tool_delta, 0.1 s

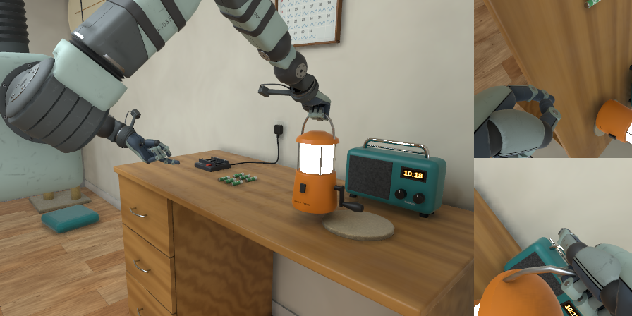R 198 120 862, 17 97 17, 67 -24 70, 0, tips 45 84 65, 19 39 47, 4 37 45, -10 37 44. L -189 184 949, 92 -17 -36, -25 -95 -18, 0, tips 28 -66 79, 25 -92 102, 5 -34 53, -8 -32 50. Camera 1114, 0 22 98, 100 0 0

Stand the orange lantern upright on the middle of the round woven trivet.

R454513503500499505500t500500500i500501499m500502500r500501499 L500500500t500500500i500500500m500500500r500500500
